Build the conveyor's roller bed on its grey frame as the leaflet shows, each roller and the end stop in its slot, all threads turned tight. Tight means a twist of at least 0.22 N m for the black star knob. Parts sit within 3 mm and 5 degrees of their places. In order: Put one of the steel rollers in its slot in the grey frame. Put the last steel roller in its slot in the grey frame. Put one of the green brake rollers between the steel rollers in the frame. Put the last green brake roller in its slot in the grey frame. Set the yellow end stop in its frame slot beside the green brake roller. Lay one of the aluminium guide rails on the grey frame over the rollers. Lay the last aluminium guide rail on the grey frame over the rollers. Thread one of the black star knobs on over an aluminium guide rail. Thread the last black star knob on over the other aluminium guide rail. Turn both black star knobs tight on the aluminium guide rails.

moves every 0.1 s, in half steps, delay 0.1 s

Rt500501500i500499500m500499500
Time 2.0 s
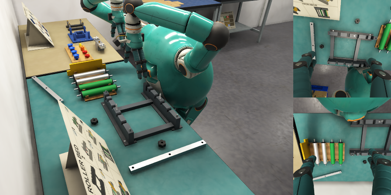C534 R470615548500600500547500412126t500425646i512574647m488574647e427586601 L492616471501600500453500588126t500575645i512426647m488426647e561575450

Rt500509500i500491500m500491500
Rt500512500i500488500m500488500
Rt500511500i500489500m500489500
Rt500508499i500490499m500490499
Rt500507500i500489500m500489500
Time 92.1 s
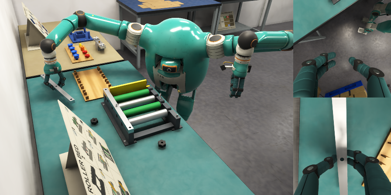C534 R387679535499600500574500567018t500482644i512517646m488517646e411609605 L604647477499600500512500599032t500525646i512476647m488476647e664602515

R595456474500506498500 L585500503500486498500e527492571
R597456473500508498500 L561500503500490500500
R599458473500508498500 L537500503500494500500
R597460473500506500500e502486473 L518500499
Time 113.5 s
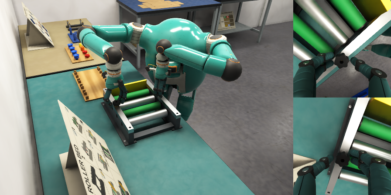C534 R471666482500600500553500585041t500470645i512528646m488529647e431611545 L524668506500600500518500598041t500530645i512471646m488471646e591618475

R500502500500390502500 L500502500502390500500
R500500500500390500500 L500500500500390502500
R500500500500390500500 L500498500500390500500
R500500500500390500500e500502500 L500498500500390500500e502482502
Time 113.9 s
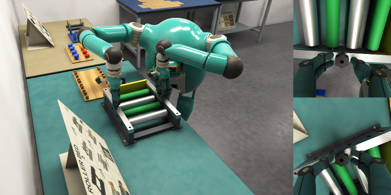C534 R471666482500600500472500596041t500470645i512528646m488529647e431613545 L524668506500600500439500579041t500530645i512471646m488471646e592616475

R500500500500390500500 L500500500500390500500
R500500500500390500500 L500500500502390500500
R500500500500390502500 L500500500502390500500
R500500500500390502500 L500500500500390500500e503478504
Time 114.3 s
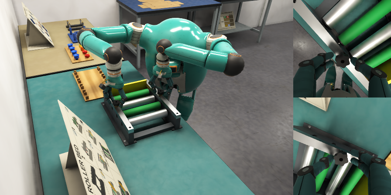C534 R471666482500600500410500544041t500470645i512528646m488529647e431614545 L524668506500600500400500508041t500530645i512471646m488471646e592613476

R500500500502390500500 L500500500500390500500
R500500500502390500500 L500500500500390500500
R500502500500390500500 L500502500502390500500
R500500500500390500500 L500500500502390502500
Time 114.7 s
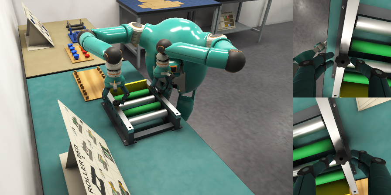C534 R471666482500600500407500463041t500470645i512528646m488529647e431616544 L524668506500600500428500431041t500530645i512471646m488471646e593609476

R500500500500390502500 L500500500500390500500
R502500500500390500500e500498500 L500500500500390500500e501478506
R502500500500390500500t500504500i500497500m500496500 L500500500502390500500t500496500i500504500m500504500
R500498500500390500500i500496500m500495500 L500498500502390500500
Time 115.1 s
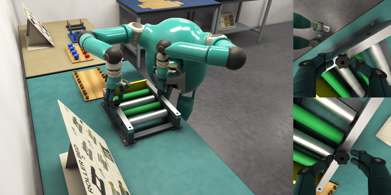C534 R471666482500600500466500406041t500470645i512528646m488529647e431616544 L524668506500600500503500400041t500530645i512472646m488471646e593606477

R500500500500396502500t500505500m500495500 L498498500500398500500t500496500i500504500m500504500
R500500500500436502500t500505500i500496501m500495500 L500500500500436500500t500496500i500504500m500504500
R502498500502478500500t500504500i500496501m500495500 L500500498500476500500t500496500i500504500m500504500
Rt500504500i500496500m500495500 L500498498500496500500t500501500i500504500m500504500
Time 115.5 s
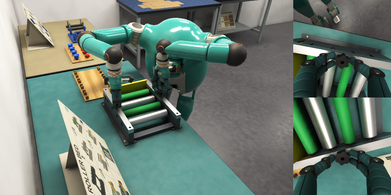C534 R471666482500600500524500403030t500476645i512524647m488523647e431617544 L524668506500600499559500419032t500525645i512476646m488476646e593604478

Rt500499500i500494500m500495500 Li500504500m500504500
R500498500t500501500i500499500m500499500 L498498500i500504500m500499500
R500498500500508500500t500512496i500491497m500491497 L500500500500508500500t500495499i500503499m500503499
R500500500500546500500t500525490i500482493m500482493 L500500500500548500500t500482494i500512496m500512496
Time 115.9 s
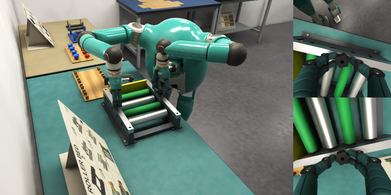C534 R472666481500600500524500403029t500476646i512522647m488521647e431617544 L524667506500600500558500419031t500526645i512479647m488478646e593604478

R500500500498588500500t500532484i500475490m500475489 L500500500500588500500t500476491i500516494m500517494e501512496
R500498500498608500500 L500500500500606500500i500517494
R500498500498610500500 L500500500498610500500i500517494m500516495
R500498498500610500500m500476490e500490502 L500500500498610500500t500478491i500518493m500517494
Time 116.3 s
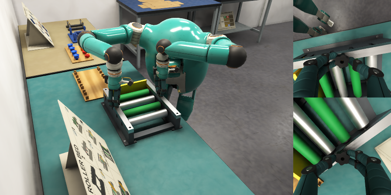C534 R472666482500600500460500408024t500479645i512520646m488519646e431617544 L524668506500600500497500400025t500523645i512480646m488480646e593607477

R500498498500610498500 L500500500500610500500t500475489i500521492m500520493e498510498
R498498498498612500500 L500500500500612500500i500520492m500519493
R498498498498612500500 L500500500498610500500t500477491i500518493m500517494
R498498498500610500500 L500500500498610500500t500475489i500520492m500519493
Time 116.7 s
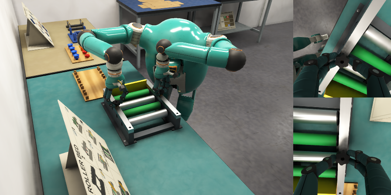C534 R472666482500600500405500468024t500478645i512520646m488519646e431615544 L524668506500600500424500435025t500523645i512481646m488481646e593610476

R498498500500610500500e500490502 L500500500498610500500i500519492m500518493
R496498501500610500500 L500500500498610500500t500477491i500518493m500517494e500510498
R496498501498610500500 L500500500498610500500t500478491i500517493m500516494
R496498501498612500500 L500500500500610500500m500517494
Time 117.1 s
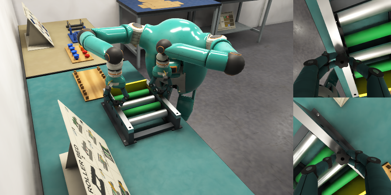C534 R472666481500600500412500548024t500478645i512520646m488519646e431613544 L524668506500600500401500513025t500523645i512481646m488481646e592613476

R496498501500612500500 L500500500500610500500i500517494m500516494
R496498501500610500500 L500500500498612500500t500477491m500517494
R496498503500610500500e501486504 L500500500498612500500t500479491i500516494m500515494e502508498
R496498503500612498500 L500500500500610500500t500476490i500519493m500518494
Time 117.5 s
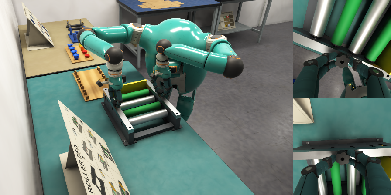C534 R472666481500600500477500597024t500478645i512520646m488519646e431612544 L524668506500600500444500583025t500523645i512481646m488481646e591617475

R496498503500612500500 L500500500500610500500t500473488i500521492m500520492
R496498503500610500500 L500500500500610500500t500474489i500520492
R499498504500610500500 L500500500498610500500t500477491i500517494m500516494
R499498504500610500500 L500500500498610500500t500474489i500520492m500519493e498506500
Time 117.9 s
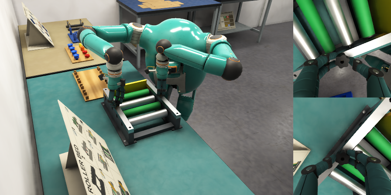C534 R472666481500600500548500587024t500479645i512520646m488519646e431611545 L524668506500600500513500599025t500523645i512481646m488481646e591619475

R499498504500610500500 L500500500500610500500t500477491i500517494m500516494
R499498504500610500500 L500500500500610500500t500474489i500520492m500519493
R499498504500612500500e501486504 L500500500500610500500t500475489i500519492m500518493
R498498502500612500500 L500500500500610500500i500520492m500519493
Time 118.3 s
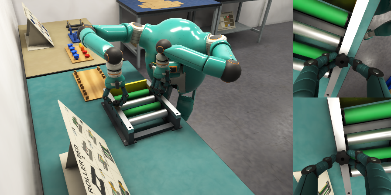C534 R472666481500600500599500512024t500479645i512520646m488519646e432608545 L524668506500600500588500548025t500523645i512481646m488481646e590622475

R500498502500602500500t500523490i500482493m500481493 L500500500500604500500t500482493i500514495m500513495
R500498502500564500500t500508497i500494498m500493498 L500500500500564500500t500494498i500505499m500505499
Rt500499500i500501500m500501500 L500500500500522500500t500501500i500499500m500499500
Rt500498500i500502500m500502500 Lt500502500i500498500m500498500
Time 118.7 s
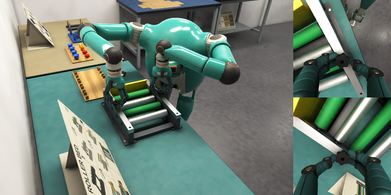C534 R472666481500600500589500455025t500478645i512521646m488520647e432607545 L524668506500600500600500492026t500523645i512480646m488481646e590624475

Rt500497500i500503500m500503500 Lt500503500i500497500m500497500
Rt500496500i500504500m500504500 Lt500504500i500496500m500496500
Rt500494500i500506500m500507500 Lt500505500i500493500m500493500
Rt500496500 Lt500503500
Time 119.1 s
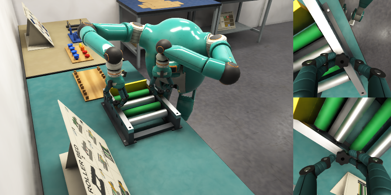C534 R472666481500600500589500454035t500473645i512526647m488525647e432607545 L524668506500600500600500490036t500528645i512475647m488476646e590624475

Ri500503500m500503500 Li500496500
R500500500500492500500 L500500500500492500500
R500500500500454500500 L500500500500454500500
R500502500500412500500 L500500500500412500500e504484499
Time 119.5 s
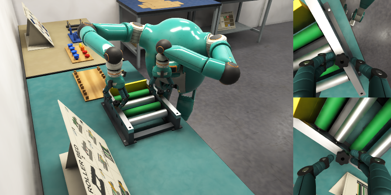C534 R472666481500600500595500468041t500471645i512528647m488528647e432608545 L524668506500600500600500505041t500530645i512472647m488472646e590624475

R500502500500394500500e498504500 L500498500500394500500
R500500500500390500500 L500498500500390500500
R502498500500390500500 L500498500500390500500
R500502500502390502500 L500502500502390500500
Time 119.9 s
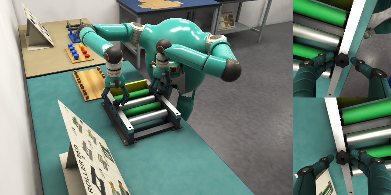C534 R472666482500600500588500548041t500471645i512529647m488528647e431609545 L524668506501600500564500577041t500530645i512472647m488472646e591620475

R500498500500390502500 L500500500502390502500
R500500500500390500500 L500500500500390500500
R500500500500390500500 L500500500500390500500
R500500500500390500500 L500500500500390500500e504482501
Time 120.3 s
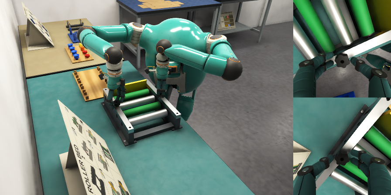C534 R472666481500600500533500594041t500471645i512529647m488528647e431611545 L524668506500600500497500600041t500530645i512472647m488472646e591619475

R500500500500390502500 L500500500502390500500
R500500500500390502500 L500500500502390500500
R500500500500390500500e500498500 L500500500500390500500
R500500500500390500500 L500500500500390500500
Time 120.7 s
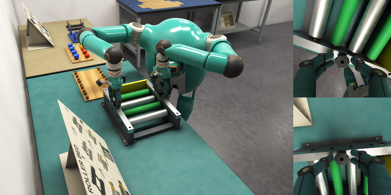C534 R472666481500600500444500583041t500471645i512529647m488528647e431613545 L524668506500600500417500556041t500530645i512472647m488472646e592615475

R500498500500390500500 L500498500500390500500
R500500500502390500500 L500500500500390500500e501480504
R500500500500390502500 L500500500502390500500
R500502500500390502500 L500500500502390500500
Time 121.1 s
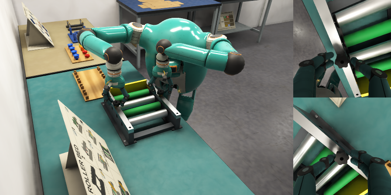C534 R472666481500600500403500524041t500471645i512529647m488528647e431614545 L524668506500600500401500486041t500530645i512472647m488472646e592613476

R500502500502390500500 L500502500502390500500
R500498500500390500500 L500498500500390500500
R500500500500390500500 L500498500500390500500e501480504
R500500500500390500500 L500500500500390500500
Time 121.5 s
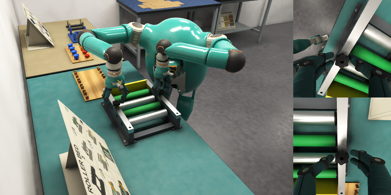C534 R472666481500600500424500435041t500471645i512529647m488528647e431616544 L524668506500600500453500412041t500530645i512472647m488472646e593609477

R500500500500390500500 L500500500502390500500
R500498500500390502500t500503501i500495500m500495500 L500498500502390500500t500497500i500504500m500503500
R502500500500390502500t500504501m500494500e502500498 L500500500500390500500t500496500i500505500m500504500e501476504
R502502500502398500500t500504500i500495500m500494500 L500500500500398500500i500505500
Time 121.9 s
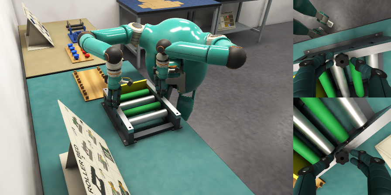C534 R472666481500600500497500400036t500473646i512526647m488525647e431617544 L524668506500600500534500406037t500528645i512474647m488473646e593605477

R500500500502436500500t500506500i500495500m500494500 L500500500500436500500t500496500i500505500m500504500
R500500500500478500500t500506500i500495500m500494500 L500500500500476500500t500496500i500505500m500504500
Rt500502500i500495500m500499500 Li500505500
Rt500502499i500499499m500498499 L500500500500502500500t500501501i500501500m500504501
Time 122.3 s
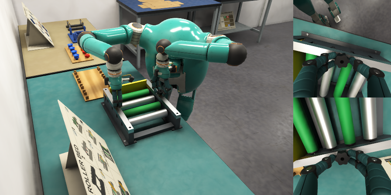C534 R472666481500600500525500403029t500476646i512522647m488522648e431617544 L524668506500600499560499420029t500524645i512479647m488478646e593603478

Rt500514495i500491497m500489496 Lm500504501
R500500500500508500500t500525489i500482493m500480492 L500500500500508500500t500501500i500499500m500504500
R500500500500546500500t500532484i500475490m500474489 L500500500500546500500t500493498i500506498m500504498
R500500500500588500500 L500502500500588500500t500481493i500515495m500512495
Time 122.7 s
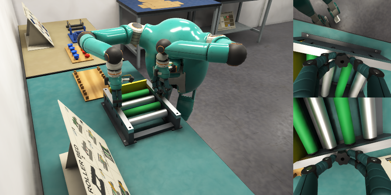C534 R472666482500600500510500401025t500478645i512520646m488520646e431617544 L524668506500600500546500411029t500525646i512479647m488480647e593604478

R500498498500606500500 L500502500500606500500t500476490i500519493m500516493
R498498498500610500500e500488502 L500500500500610500500t500478491m500516494
R498498500498610500500 L500500500498612500500t500476490i500519493m500518493
R498498500498610500500 L500500500498610500500t500478491i500518494m500517494e500508498
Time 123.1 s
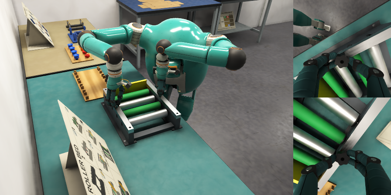C534 R472666482500600500434500424024t500478645i512520646m488520646e431616544 L524668506500600500466500406025t500523645i512480646m488481646e593609477

R498500500500610500500 L502500500498610500500i500517494m500516494
R498500500500612500500 L502500500498610500500t500479492
R498498500500612500500 L502500500500610500500t500478491i500518494
R498498500500610500500 L500500500500610500500t500475489i500520492m500519493
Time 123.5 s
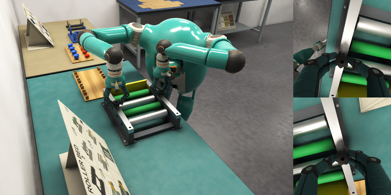C534 R472666481500600500401500488024t500478645i512520646m488520646e431615544 L524668506500600500412500452025t500523645i512481646m488481646e593611476

R496500501500610500500e499490504 L500500500498610500500t500472487i500522491m500521492
R496500501500610500500 L500500500498610500500t500471486i500523490m500522491
R496498503500612500500 L500500498498612500500t500476489i500519492m500518493e502510498
R498500502500612500500 L500500498498612500500t500476490i500519493m500517494
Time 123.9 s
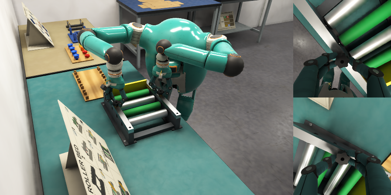C534 R472666481500600500432500573024t500478645i512520646m488520646e431613544 L524668506500600500410500543024t500523645i512481646m488481646e592615475

R498500502498610500500 L500500498498610500500t500478491i500517494m500516494
R498498502500610500500 L500500498500610500500t500475489i500520493m500518493
R498500502500610498500e501488504 L500500498500610500500t500472487i500522491m500521492e502510498
R498500502500610500500 L500500500500610502500t500470486i500523490m500522491
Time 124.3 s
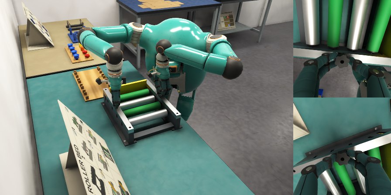C534 R472666481500600500508500600024t500478645i512520646m488520646e431612545 L524668506501600500472500596024t500523645i512481646m488481646e591618475

R498498502500610500500 L500500500500610500500
R498500502500612500500 L500500500498610500500t500471486
R498500502500612500500 L500500500498610500500t500476490i500519493m500517494
R500498502500610500500 L500500500500610500500t500479492i500516494m500515495e498504500
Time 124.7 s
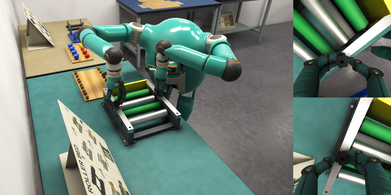C534 R472666481500600500580500560024t500478645i512520646m488520646e432610545 L524668506500600500552500585024t500522645i512481646m488481646e591621475

R500500502498610500500 L500500500500610500500
R500500502498610500500e501484504 L500500500500610500500
R500500502500610500500 L500500500500610500500t500476490i500519493m500517493
R500500500500602500500t500523490i500482493m500481493 L500500500500604500500t500484494i500513496m500512496
